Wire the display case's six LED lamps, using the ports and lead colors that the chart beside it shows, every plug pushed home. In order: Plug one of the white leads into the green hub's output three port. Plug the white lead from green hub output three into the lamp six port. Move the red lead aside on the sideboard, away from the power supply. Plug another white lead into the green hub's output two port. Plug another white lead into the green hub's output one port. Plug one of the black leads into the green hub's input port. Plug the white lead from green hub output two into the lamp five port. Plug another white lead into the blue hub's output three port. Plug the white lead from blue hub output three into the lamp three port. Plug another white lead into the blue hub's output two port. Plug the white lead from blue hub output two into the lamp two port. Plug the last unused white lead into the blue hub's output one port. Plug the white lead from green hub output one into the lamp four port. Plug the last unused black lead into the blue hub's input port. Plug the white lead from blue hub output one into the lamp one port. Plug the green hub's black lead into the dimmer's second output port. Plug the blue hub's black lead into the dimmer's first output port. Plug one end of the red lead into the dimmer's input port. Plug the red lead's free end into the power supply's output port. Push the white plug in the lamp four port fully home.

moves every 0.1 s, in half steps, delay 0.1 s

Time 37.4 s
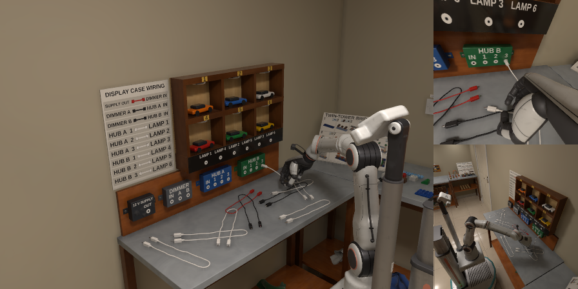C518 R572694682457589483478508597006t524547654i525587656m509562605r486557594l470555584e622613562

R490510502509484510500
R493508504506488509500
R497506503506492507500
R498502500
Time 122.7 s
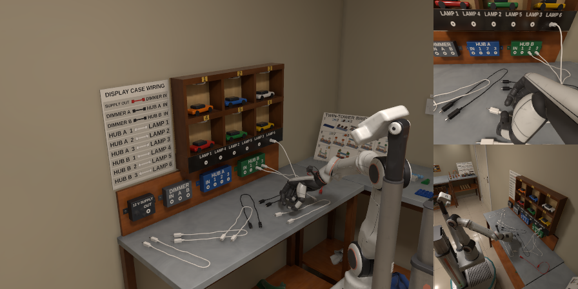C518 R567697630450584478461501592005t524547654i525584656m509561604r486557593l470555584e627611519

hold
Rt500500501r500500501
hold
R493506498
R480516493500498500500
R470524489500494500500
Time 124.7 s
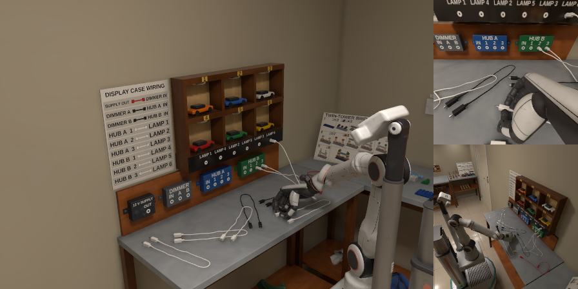C518 R560705627451584476457500590000t525551655i526583657m509561605r486557594l470555585e627610523

R500502500t500506497i501493496m500500496r500500496l501500496
R500500500t501510496i502490496m500500495
Rt500507497i501493497m500500495r500500496l501501496
Rt500504499i500496499m500500495r500500496l501501496
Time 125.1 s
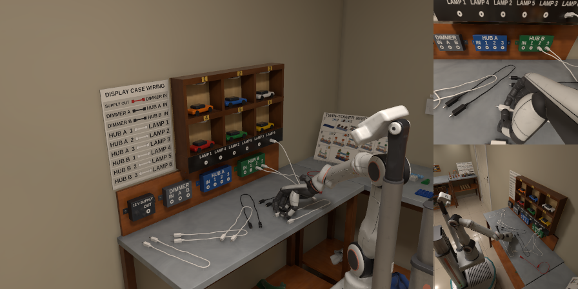C518 R559705627451584476457501590000t525552653i526581655m509562601r486557590l470556581e627610523

Rt500503499i500497499m500500496r500500496
Rm500500496r500501496l501501497
Rm500500496r500501496l500501497
R502494500t501504498i501496498m500500496r500501496l500501497
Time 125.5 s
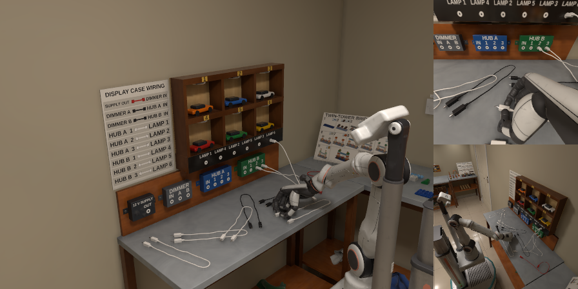C518 R559705627451584476457501590000t525552654i526581656m509562595r486557585l470557577e627610523

R502470500t501506498i501494498m500500496r499501496l500501497
R501446504500502498500i501494497m500501497l500501497
R499444513496508491500t501507498i501493497r499502498
R499456523492514485500t501509497i502491496m500502498l500501499
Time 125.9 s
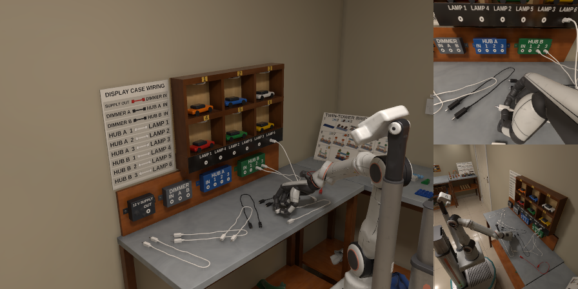C518 R560697628452585477459502591000t525552654i526581656m509562591r486558581l469558573e628611519

R499464529494518483500t501511496i502490495r500502499
R499468531494520483500t501512495i502488494r500502499
R499476531496522483500t502514493i503486492
R500480533498524482500t502515492i503485491
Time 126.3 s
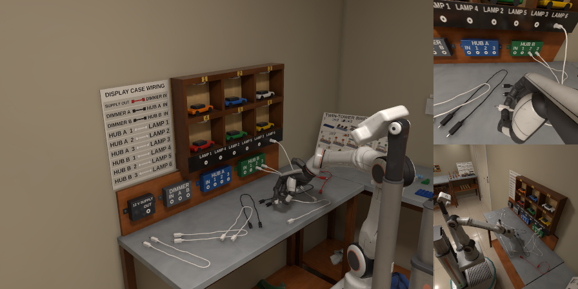C518 R560690634459589478473511596000t525552654i526581656m509564589r486560580l469559573e630611521

R498482533502526483500
R498484535504526484500t502516492i502484491
R498486535506528484500
R498488535509528485500
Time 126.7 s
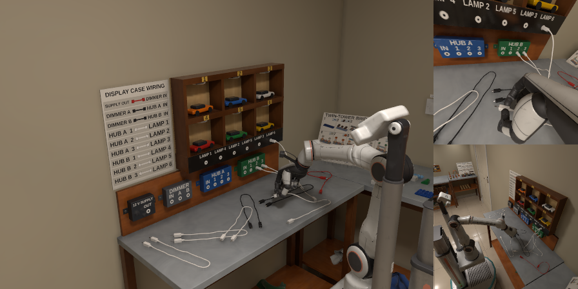C518 R560687642466593486494512599000t525552654i526581656m509564589r486561580l469559573e630610525

R498486535511528487500
R498490535513528486500
R497492536515530486500
R497492538517530487500
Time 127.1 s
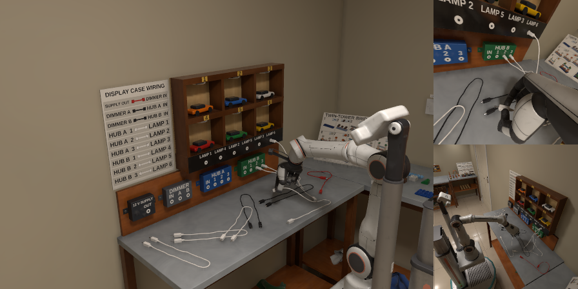C518 R560684651474597501517504599000t525552654i526581656m509564589r486561580l469559573e629610530

R496492540522530488500
R496494540526528489500
R494496541531528490500
R492498543533530490500
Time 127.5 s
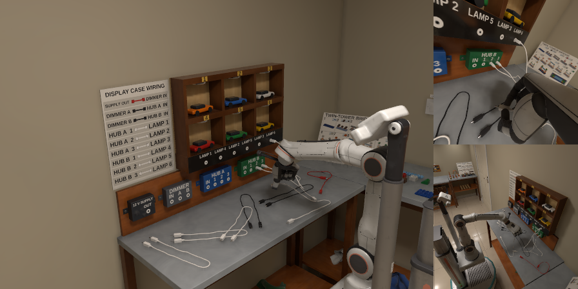C518 R560682661484596522538486591000t525552654i526581656m509564589r486561580l469559573e625609536

R491500546537528491500
R490504550542526494500
R487508557546526495500
R481510564549524496500
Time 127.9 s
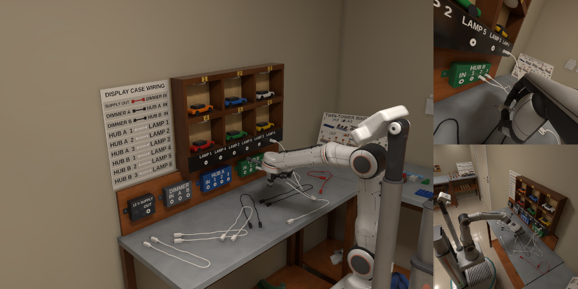C518 R558681673495586550554460574000t525552654i526581656m509564589r486561580l469559573e615610546

R471514575548520501500
R463518583544516502500
R458516578531510501500
R455510567516504500500
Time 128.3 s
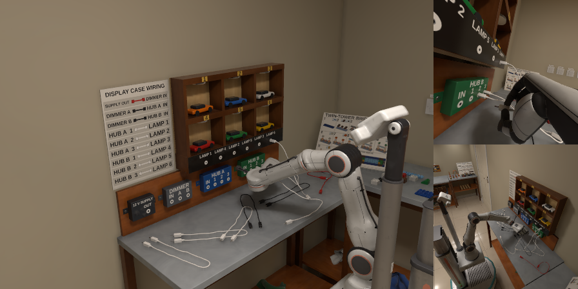C518 R551683691504566575563441550000t525552654i526581656m509564589r486561580l469559573e597618563

R463504548
R474502529
R489500513
R499500504
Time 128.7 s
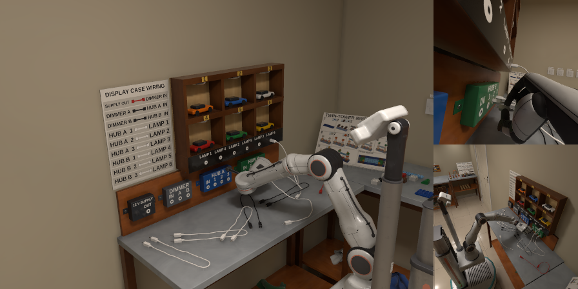C518 R543683701504563578564438546000t525552654i526581656m509564589r486561580l469559573e591623569

Rt503514493i503485492l500500499
Rt502510496i502489495m500501499r499501499
Rt501507498i501492497
hold
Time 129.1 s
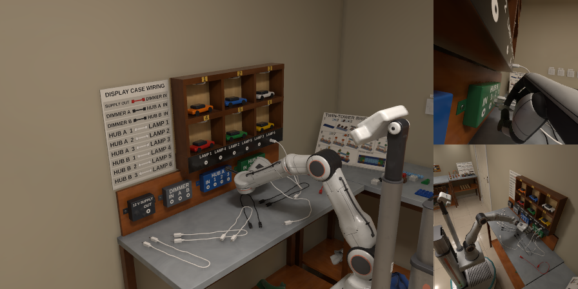C518 R543683701504563578564438546000t525552654i526581656m509564588r485561579l468559572e591623569

R503498497t501507497
Rm500499501
hold
hold
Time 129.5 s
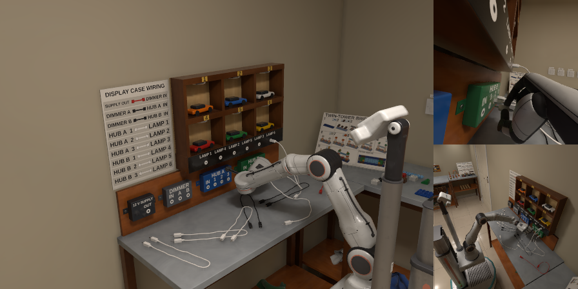C518 R543683701504563578564438546000t525552655i526581657m509564589r485561579l468559572e591623569

R499498504496498499500
R494496508493498496500
R494496508495498497500t502508496i502492495
R495498505t501507497i501493496
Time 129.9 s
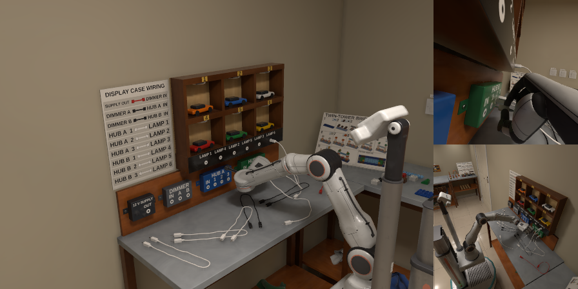C518 R542683702504565576562439549000t525552655i526581657m509564589r485561579l468559572e591623569

R499498504
R497498505
R497498505
R497498505
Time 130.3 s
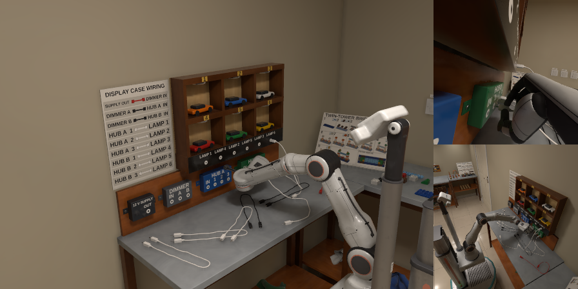C518 R541683704504565575562439549000t525552654i526581656m509564589r485561579l468559572e590624570

hold
hold
hold
hold
hold
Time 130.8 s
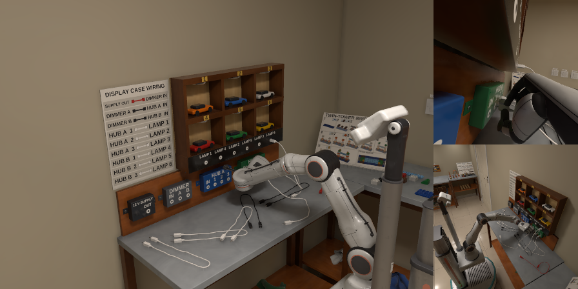C518 R540683704504565576562439549000t525552654i526581656m509564589r485561579l468559572e590624571

hold
R500496498
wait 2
R502498500
hold
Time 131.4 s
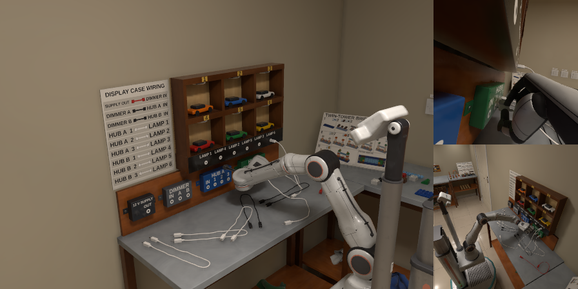C518 R540683704504565576562439549000t525552654i526581656m509564589r485561579l468559572e590624571

R500500502
R497500505
R496500507
R496502507t502509496i502491495
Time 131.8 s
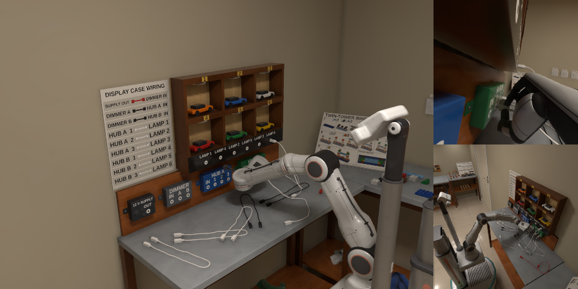C518 R540683705504565576562439549000t525552654i526581656m509564589r485561579l468559572e589625571

R494502508t502511496i502489495
R496500507t502512495i502488494
R495500505t503514494i503486493
Rt503515493i503485491
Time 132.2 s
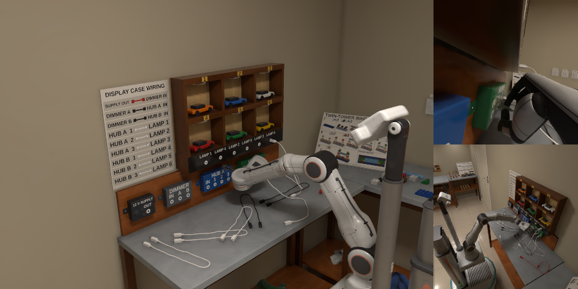C518 R539683706504565576562439549000t524552654i526581656m509564589r485561579l468559572e588625572

Rt503516493i503484491
hold
R497500505
R496500507
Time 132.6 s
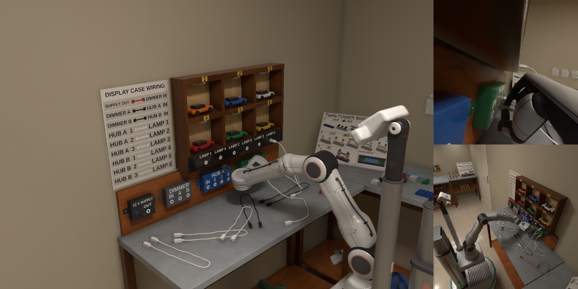C518 R539683706504565576562439549000t524553654i526581656m509564589r485561579l468559572e588625572

R494502510
R493502512
R491502513
hold
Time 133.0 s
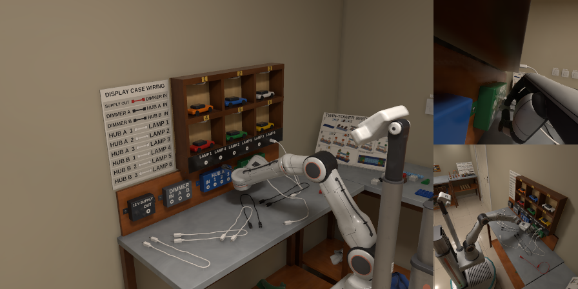C518 R538683707504565576562439549000t523553654i526581656m509564589r485561579l468559572e588626573

hold
hold
R499500502t504512495i502487494
R500500500t502504498i501495498
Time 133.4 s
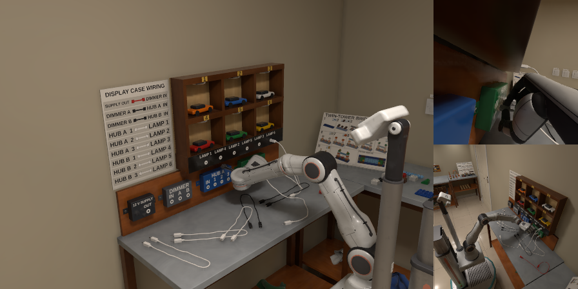C518 R538683707504565576562439549000t523553654i526581656m509564589r485561579l468559572e588626573

R500500500t500499500i500501500
R500500500t500498500
Rt500498500i500502500
Rt500498500i500502500
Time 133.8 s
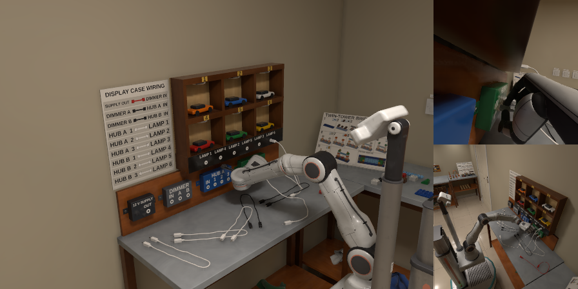C518 R538683707504565576562439549002t523551654i526583657m509564589r485561579l468559572e588626573

Rt500497500i500503500
Rt500498500
Rm500499502r500499501l500499501
Rm500499508r500498506l501498505
R505498495t501499501m500499508r501498505l501496506
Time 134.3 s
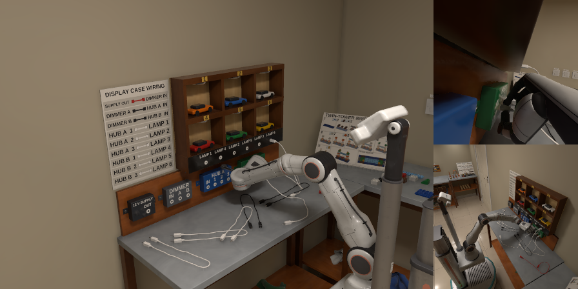C518 R538683707504565576562439549005t523548654i525586657m509563592r485560581l468558573e588626573

R517494477m500500509r501498509l500499506
R530488455m500500508r500499506l501499503
R543476432494498500500m500499507r500500505l501500502
R548470418483496498500r500500503l501500502
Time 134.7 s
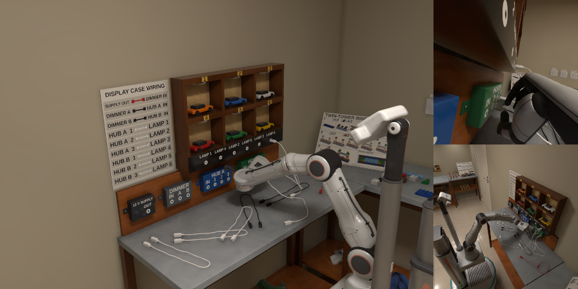C518 R544681698504566575561439551006t524547655i526586657m509562603r486558589l469556579e594620566

R547464416468490496500m500500502r500500503l501500502
R539470424455484495500l501500502
R530480439450482498500m500500501r500499502l500500502
R524492455452480499500r500499502l500500503
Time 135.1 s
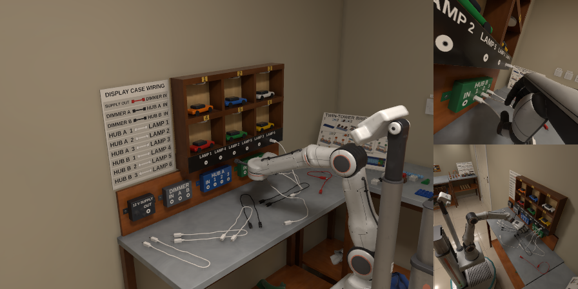C518 R552677681499584554553455571006t524547655i526586657m509562605r486558592l470556582e610612551

R520498466457478500500
R519498469459476502500
R516502471462474505500l501499501
R516506473467474506500
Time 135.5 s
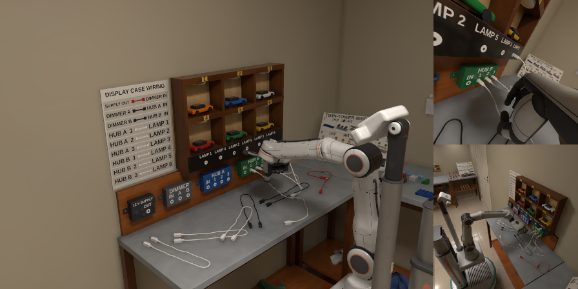C518 R555678673491596525539480590005t524547655i526586657m509561605r486557594l469556584e617610545

R515508476471474507500
R515510478473472507500
R513512478475472508500
R514514480478472510500
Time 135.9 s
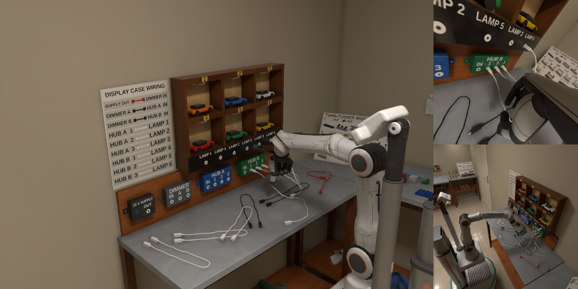C518 R558681666484599503520500598005t524547655i526586657m509561605r486557594l470555585e620610543

R512516481482472509500
R510516481484472510500
R510516483484470512500
R509516485487470514500
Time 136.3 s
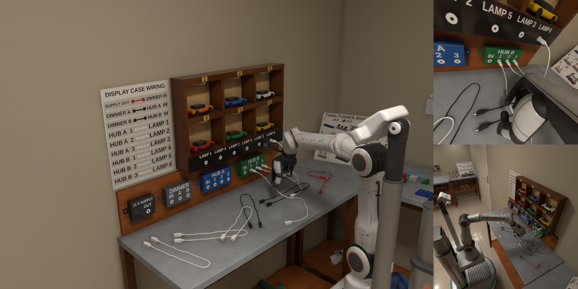C518 R559684662479597486497514599005t524547655i526586657m509561605r486557594l470555585e621610544

R507518486491470515500
R505520486493470514500
R504518491494470516500
R502520491496470516500
